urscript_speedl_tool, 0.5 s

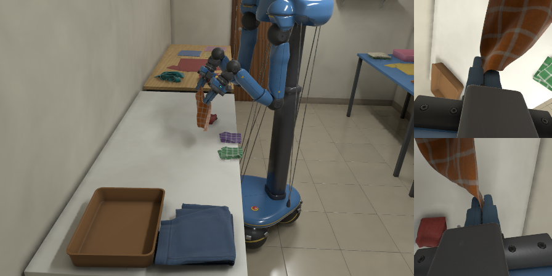R -37 663 1932, -48 84 -25, -83 -53 -18, 6. L 9 662 1730, -60 79 -14, 77 62 17, 6. Base. Camera 950, 1 45 89, 100 -2 0

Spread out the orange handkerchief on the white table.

speedl(in_tool([0.001, 0.000, -0.001, 0.00, 0.00, 0.00]), a=5) # right
rq_move(255) # right
speedl(in_tool([0.000, 0.000, 0.000, 0.00, 0.00, 0.00]), a=5) # left
rq_move(245) # left
set_base([0.000, 0.000, 0.000])
